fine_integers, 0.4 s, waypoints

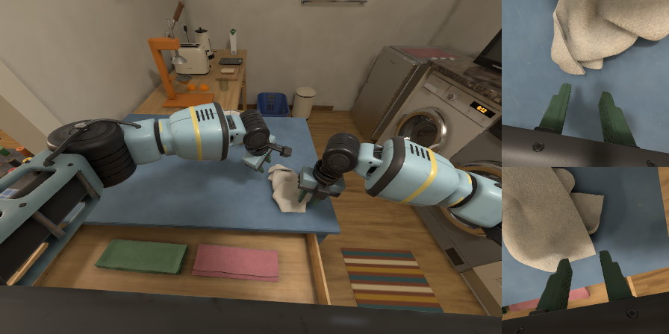R 477 -160 861, 1 11 -99, -14 -98 -11, 34. L 598 -22 884, 29 -19 -94, -77 53 -35, 34. Base. Head 3 48. Camera 182 4 1333, 67 3 -74, 5 -100 0
47707,-15985,86107,-30188,2159,-54,3400,59802,-2208,88431,-13665,25998,-4634,3436,0,0,0,521,8384

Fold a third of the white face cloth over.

47799,-15460,82117,-30187,2159,-57,3400,61400,-4184,84059,-17716,22938,-4068,3436,4,14,0,524,8383
